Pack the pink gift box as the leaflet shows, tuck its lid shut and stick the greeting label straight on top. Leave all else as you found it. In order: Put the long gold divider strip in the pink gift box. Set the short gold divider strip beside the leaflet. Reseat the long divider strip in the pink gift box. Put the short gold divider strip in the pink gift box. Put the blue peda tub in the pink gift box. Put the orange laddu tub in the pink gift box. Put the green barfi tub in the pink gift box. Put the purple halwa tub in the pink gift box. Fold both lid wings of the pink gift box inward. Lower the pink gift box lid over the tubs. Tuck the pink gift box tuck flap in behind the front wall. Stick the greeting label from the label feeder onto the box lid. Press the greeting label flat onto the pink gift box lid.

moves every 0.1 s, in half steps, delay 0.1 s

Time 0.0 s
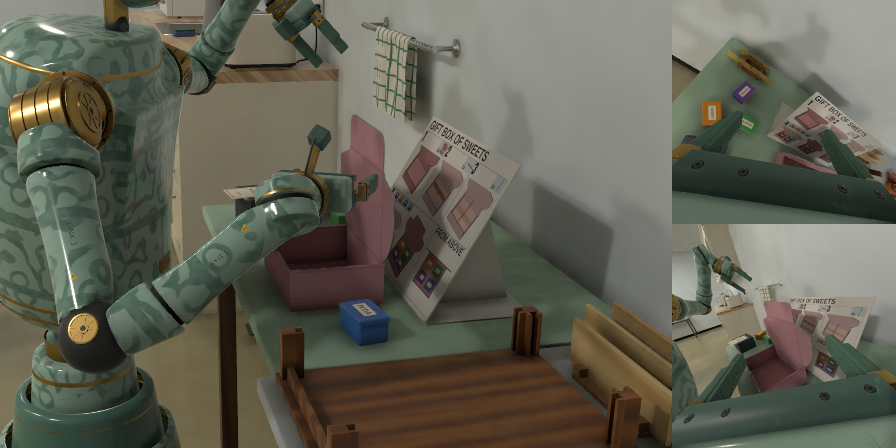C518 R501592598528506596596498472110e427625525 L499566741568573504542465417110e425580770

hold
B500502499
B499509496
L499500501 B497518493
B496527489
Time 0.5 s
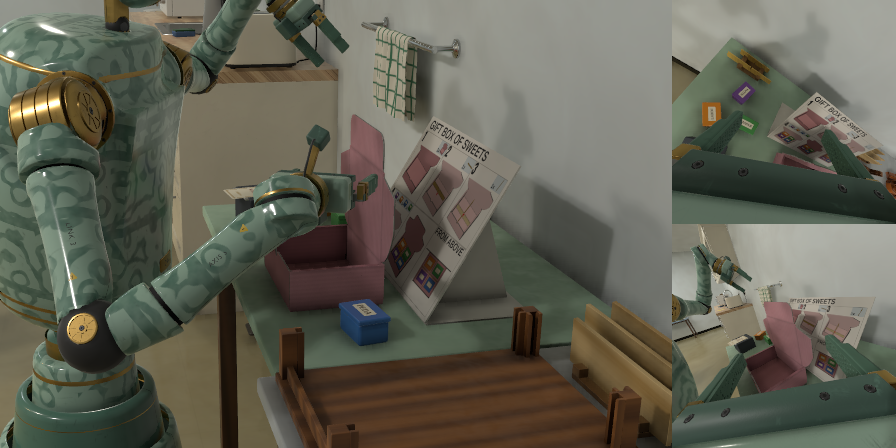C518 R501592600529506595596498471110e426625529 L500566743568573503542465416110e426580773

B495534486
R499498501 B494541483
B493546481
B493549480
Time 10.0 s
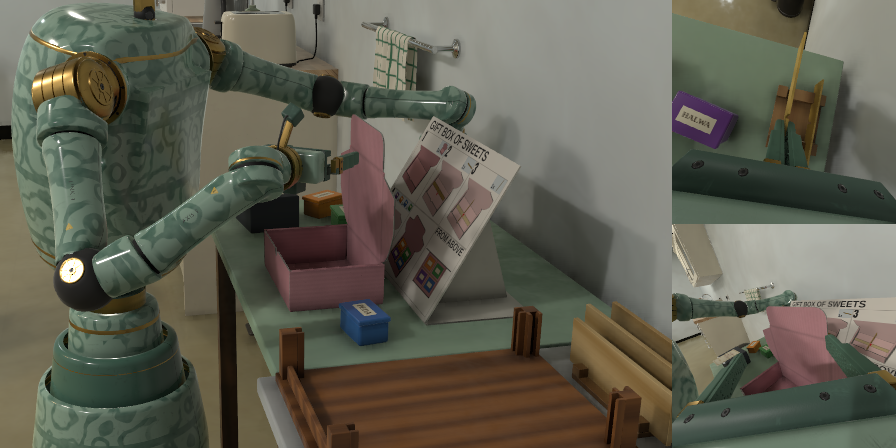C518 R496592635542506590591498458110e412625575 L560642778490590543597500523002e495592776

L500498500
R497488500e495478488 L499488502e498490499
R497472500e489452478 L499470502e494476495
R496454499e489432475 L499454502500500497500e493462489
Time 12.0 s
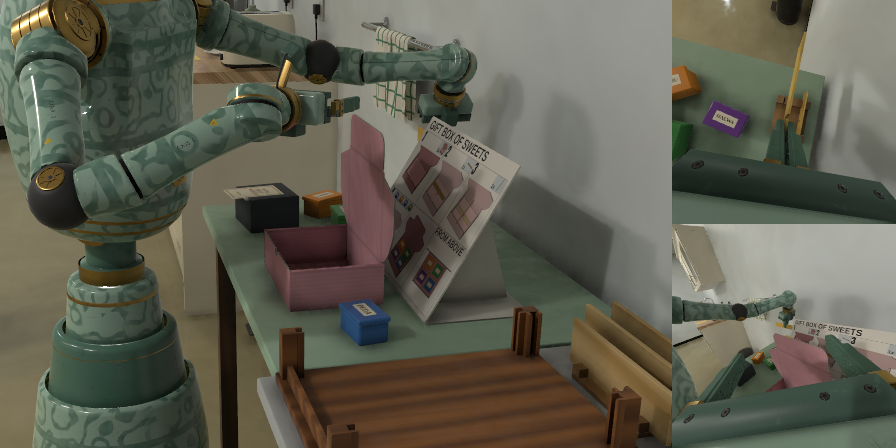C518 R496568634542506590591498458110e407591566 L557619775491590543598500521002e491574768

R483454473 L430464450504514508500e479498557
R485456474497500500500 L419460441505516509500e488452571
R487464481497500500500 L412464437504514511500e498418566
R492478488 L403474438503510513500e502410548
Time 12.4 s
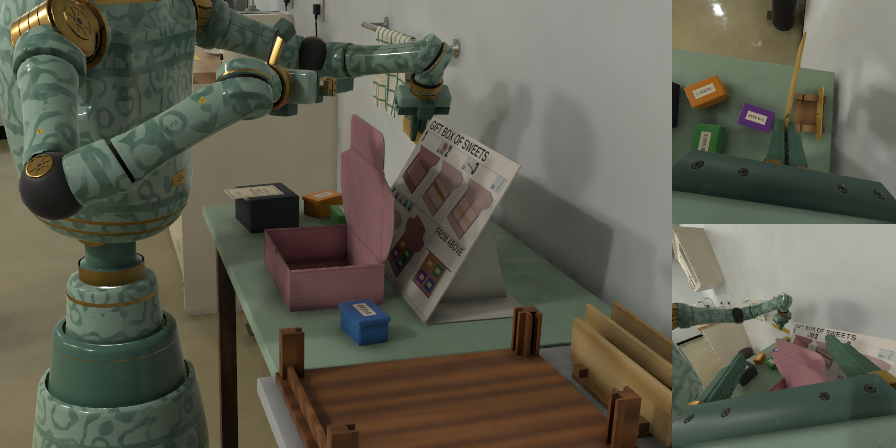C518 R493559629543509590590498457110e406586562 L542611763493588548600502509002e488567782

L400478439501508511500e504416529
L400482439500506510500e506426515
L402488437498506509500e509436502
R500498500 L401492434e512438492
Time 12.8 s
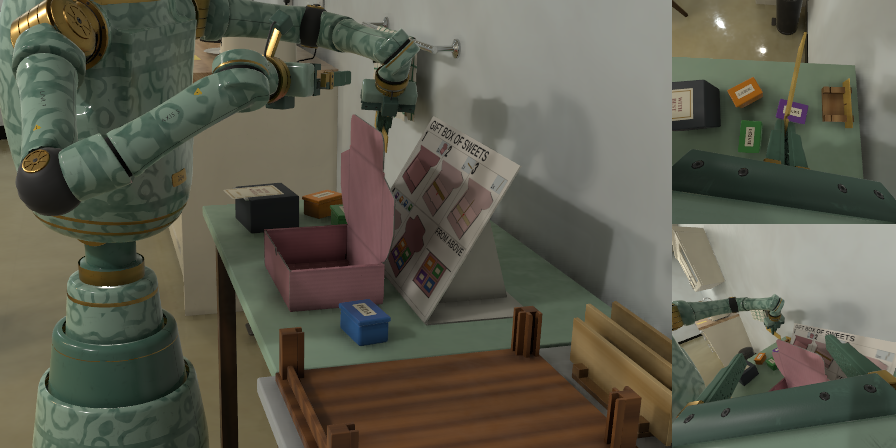C518 R492558628543509590590498457110e406585562 L525608752492587549600507504002e488555786

L401498434497502503500e514452483
L405502432
L408508429
L412512425497500500500
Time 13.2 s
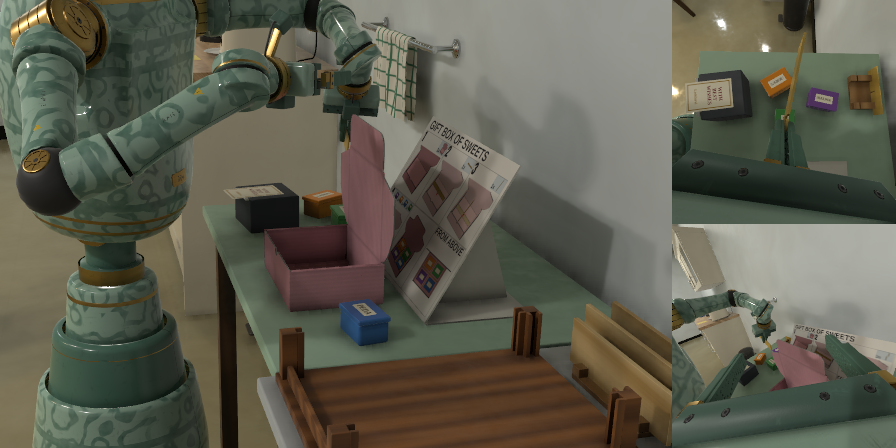C518 R493558628543509590590498457110e406585562 L503609737493587549600507501002e492545780

L418516420496498499500
L426524413496498499500e530518423
L440528406496498499500e528524409
L452532401494498498500e522532404
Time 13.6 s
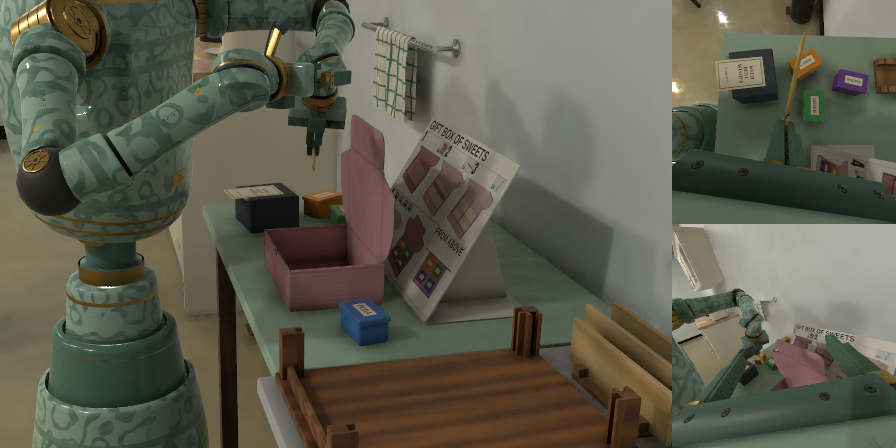C518 R493558628543509590590498457110e406585562 L489613721494588547600506502002e497546769

L463534397495496496500
L476536394
L488536392497498497500
L501538389495500496500e492538400
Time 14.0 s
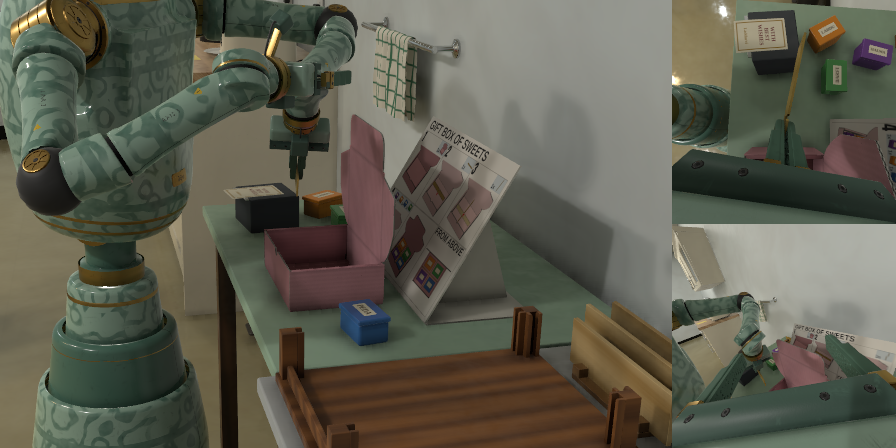C518 R493558628543509590590498457110e406585562 L483620700494589545600505503002e501552747

L508538390495500496500e483542401
L515536391498500496500e475538402
L522532391498502496500e467534402
L525532394e460534404
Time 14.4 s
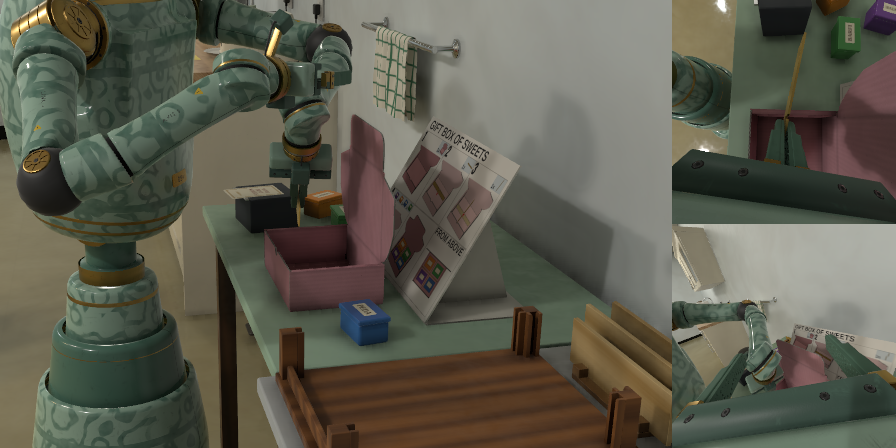C518 R493558628543509590590498457110e406585562 L485627677496589545600503504002e498559726

L530532398497502495500e453534406
L527526414
L519518436
L511512462
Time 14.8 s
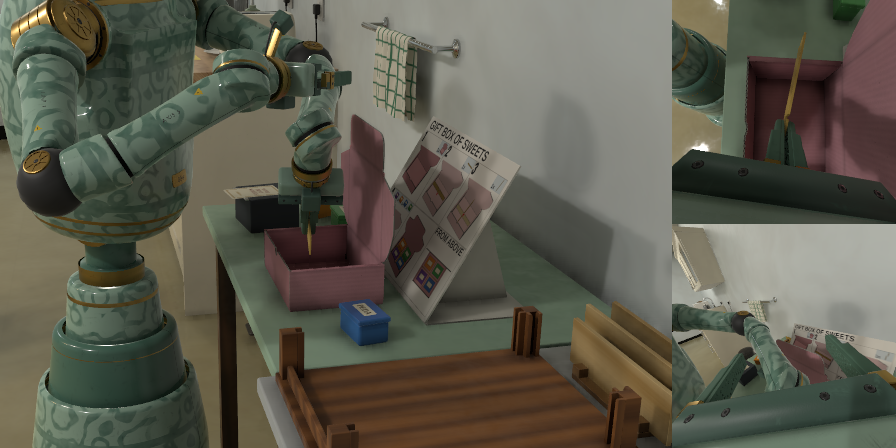C518 R493558628543509590590498457110e406585562 L491633657498590544600501503002e486567703

hold
hold
hold
hold
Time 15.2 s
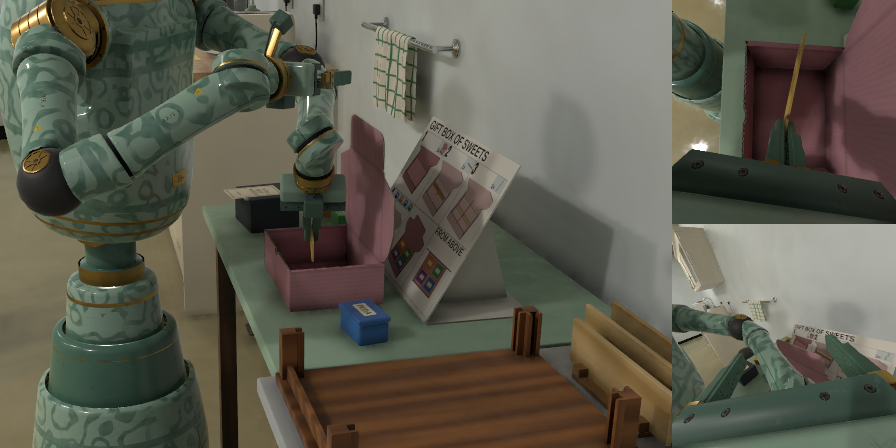C518 R493558628543509590590498457110e406585562 L491634655498590544600501502002e485567702

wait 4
R499498502
hold
hold
L502500501
L512506505500502500500
L521512509500504500500
R499500502 L522520511500504500500
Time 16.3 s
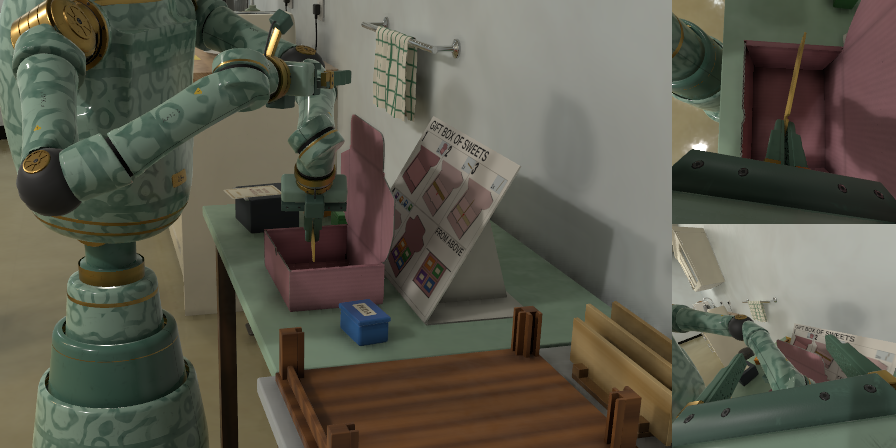C518 R492558628543509590590498457110e406585562 L493635655499590544600501502002e485568702

L516528508500504500500
L509536505
L503542503500502497500
L500546500
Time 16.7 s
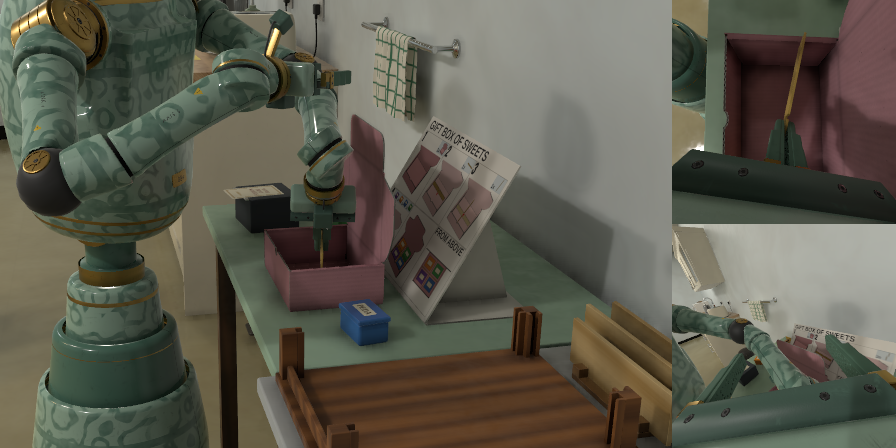C518 R492558629543509590590498457110e406585562 L496641657499590544600501499002e482573701

L500544500
L500538500
L499532502
L500526500
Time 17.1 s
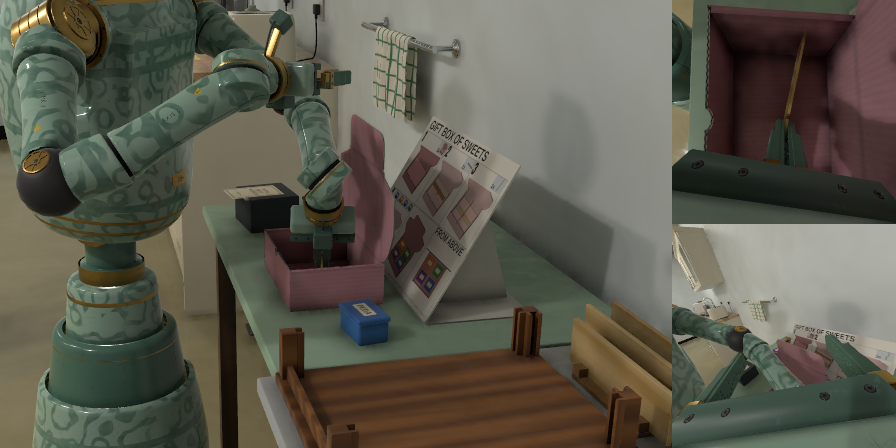C518 R492558628543509590590498457110e406585562 L496650657500590544600500499002e478577699

L498520499
L500516500
L499514502500500500516
L499508502
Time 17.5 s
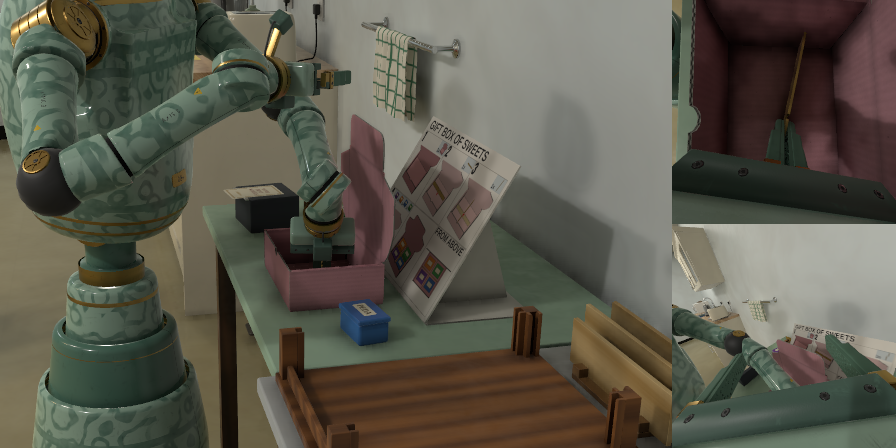C518 R492558628543509590590498457110e406585562 L496654657500590544600500499002e476579698

hold
hold
hold
hold
hold
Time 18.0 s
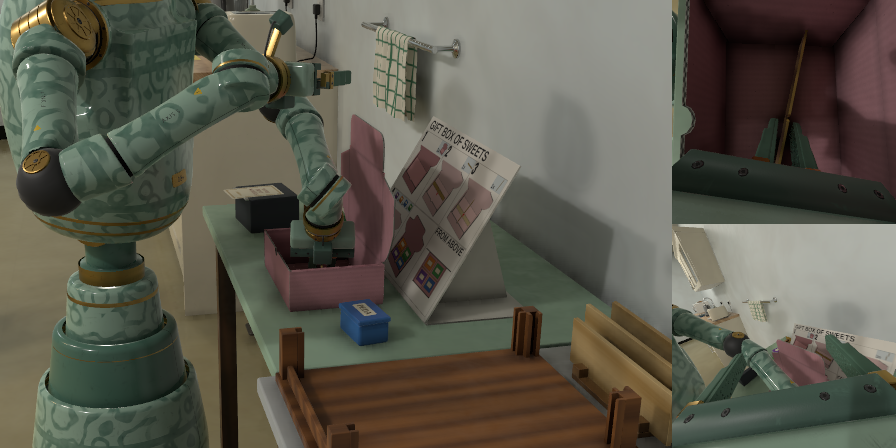C518 R492558629543509590590498457110e406585562 L496655657500590544600501499018e475580697

L500478500
L500454500
R499498502 L500438500
L497434503
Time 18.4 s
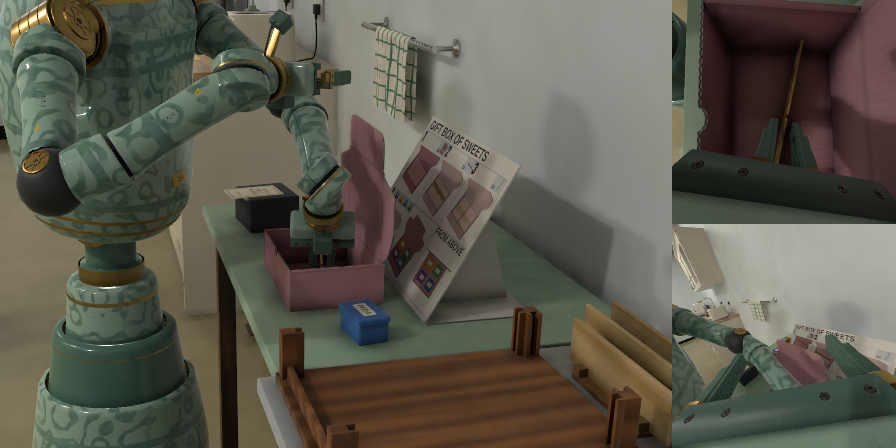C518 R492558629543509590590498457110e406585562 L496648657500590544600500499018e480576700

L489438520500498500500
L478446539502496501500
L464458566502492501500
L453466585503490503500
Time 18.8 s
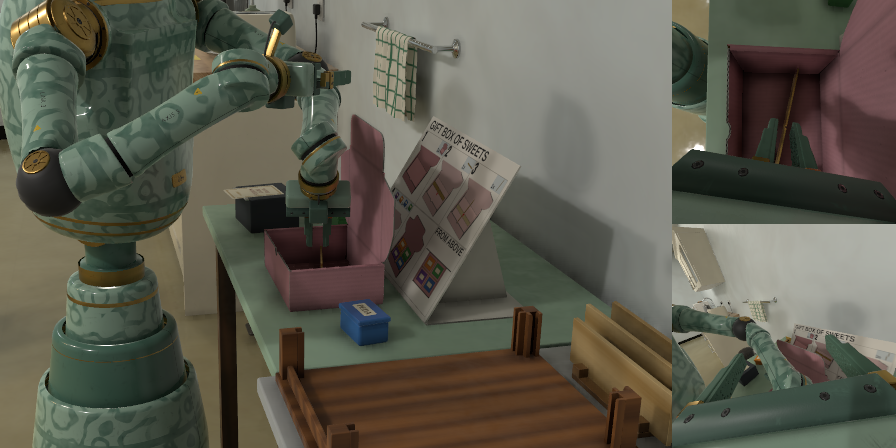C518 R492558628543509590590498457110e406585562 L492636664500590543600499501018e490569711

L451470597503490503500
L454472600503488503500
L462476603503488503500
L468478608503488503500
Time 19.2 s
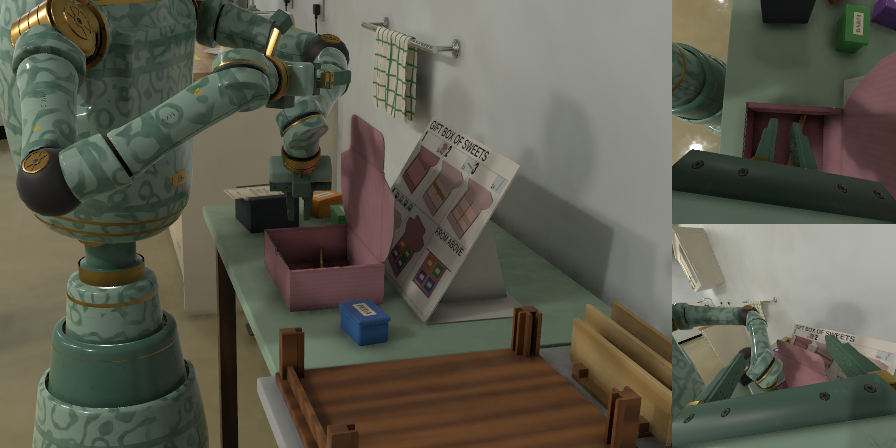C518 R492558628543509590590498457110e406585562 L483631684497590543600499509018e498563730

L476482610503490503500
L485484609504490501500e507484599
L492488610503490503500e497488607
L498490610503490503500e489488610
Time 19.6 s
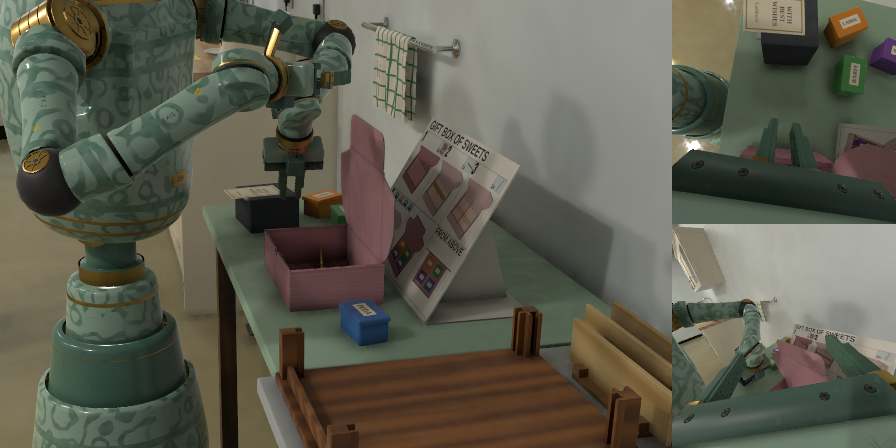C518 R492558629543509590590498457110e406585562 L480628704494590544599499515018e500560746

L505492613502490501500e480488613
L511494610502490501500e471488614
L516496609502490501500e460490615
L520498607503492500500e452492605
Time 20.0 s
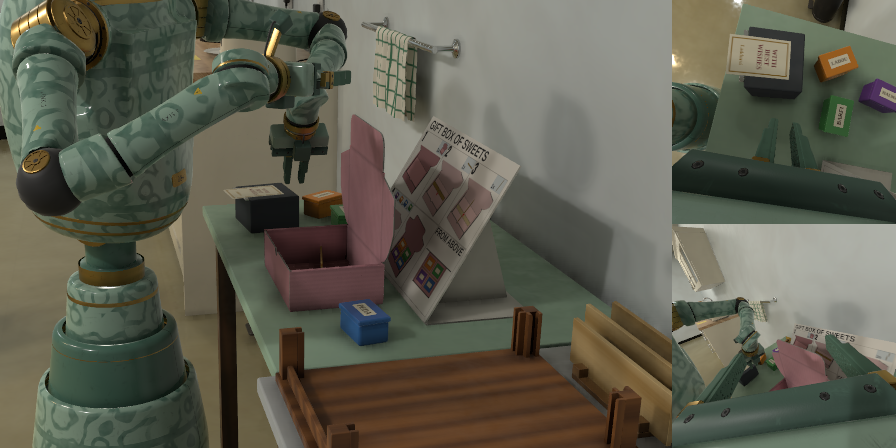C518 R492558629543509590590498457110e406585562 L482627727490590543598500521018e496557770

L525500608503492500500
L530500608502492501500
L534500606502492501500
L534502606503492500500
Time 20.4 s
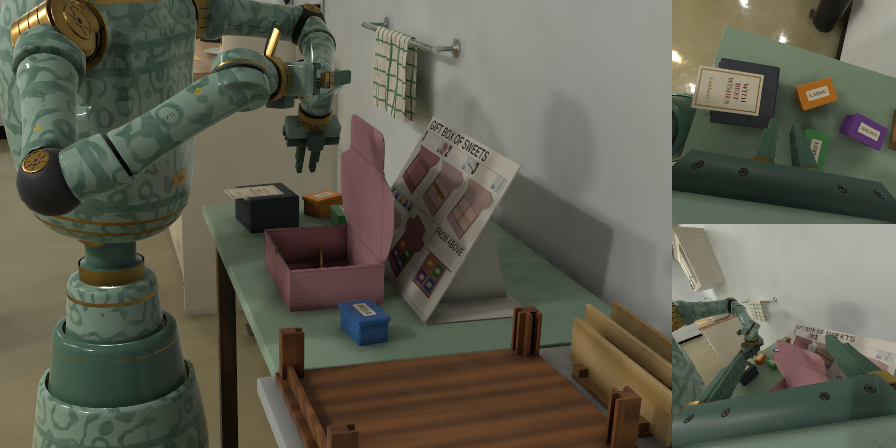C518 R492558629543509590590498457110e406585562 L488627752487589543596501528018e481555796

L538504604503492500500
L540504603501492498500
L542504602501492498500
L544506601501492498500
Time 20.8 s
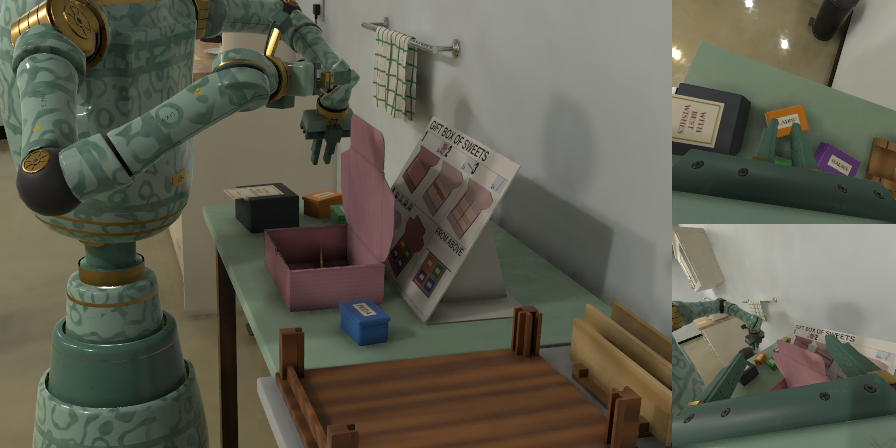C518 R492558629543509590590498457110e406585562 L495627770484589543594501533018e471553805

L548508599501492498500
L549508598501492498500
L551510599503492500500
L552510597501492498500
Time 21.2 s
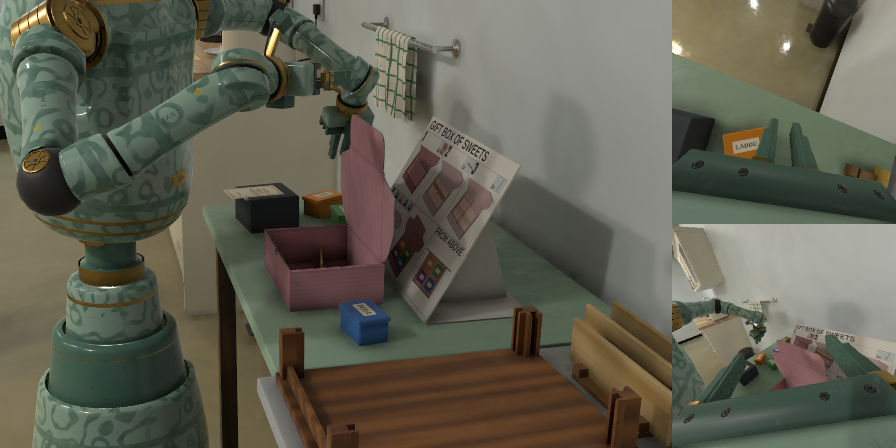C518 R492558629543509590590498457110e406585562 L507629794481589542592501540018e463552811

L551514592501492498500
L551514583501490498500
L540512564501492498500
L528510544501496498500
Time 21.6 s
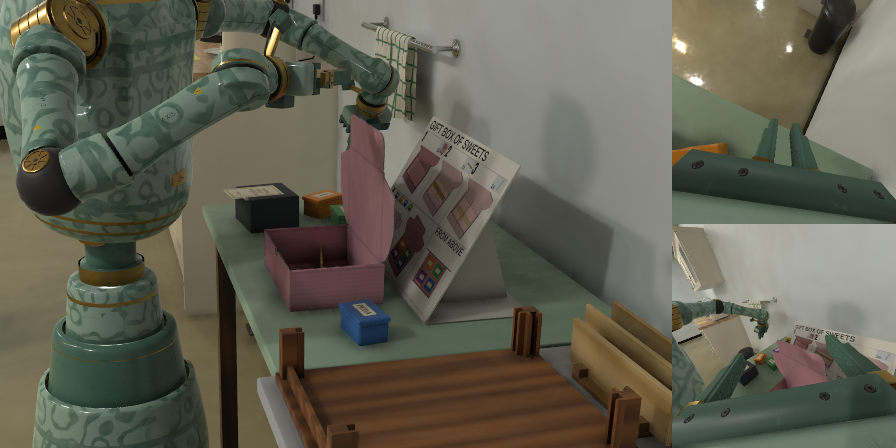C518 R492558629543509590590498457110e406585562 L515632809478588541589501546018e464553810

L516504524501498498500
hold
hold
hold
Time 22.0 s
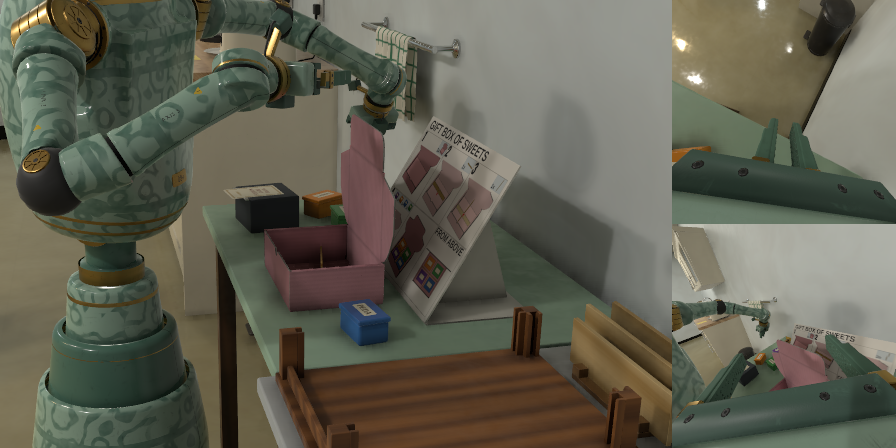C518 R492558629543509590590498457110e406585562 L518633814477588541588501547018e466554808

B500501499
B503502490
B509504473
B515506456
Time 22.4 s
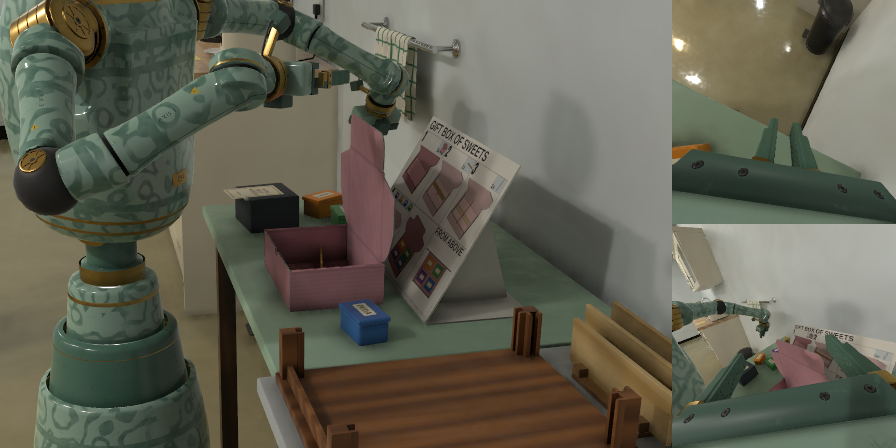C518 R492558627545509589589498455110e405585562 L521633812479588541589501545018e468554808

B518508444
B520509438
B520508440
B517507449
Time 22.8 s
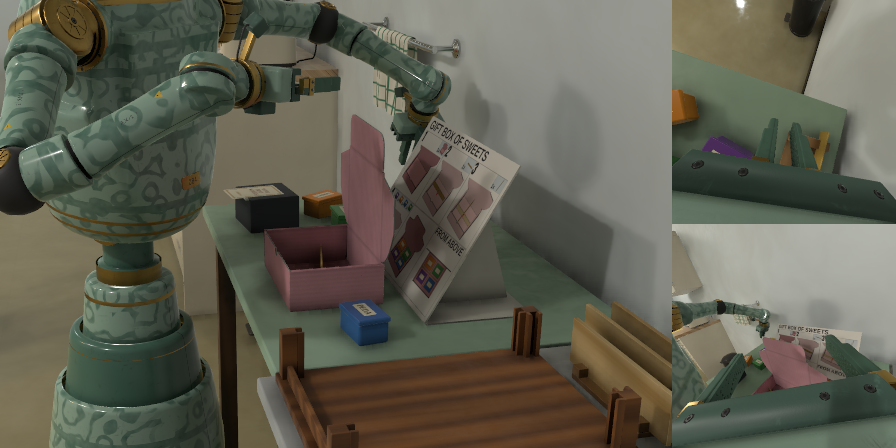C518 R489558611560509579580498440110e390585563 L551633787486588545596501528018e499554792

L498500499 B512505463
B506503481
hold
hold
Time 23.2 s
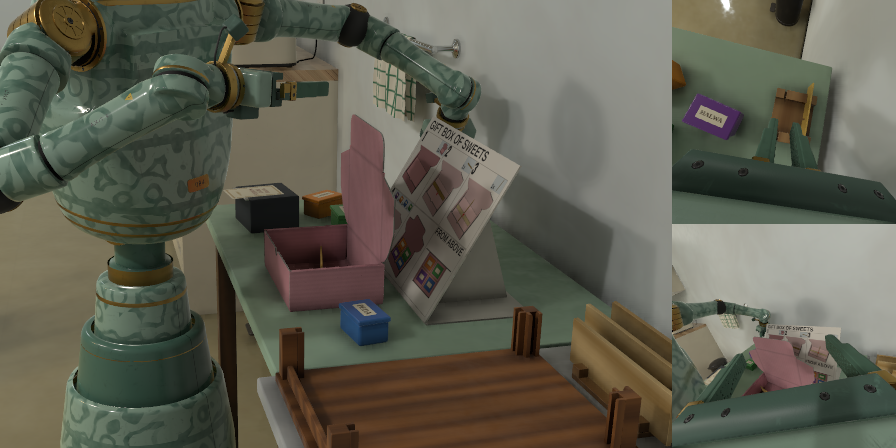C518 R486558605566509575575498434110e385585564 L561633776489588546598501521018e509554785

hold
hold
hold
hold
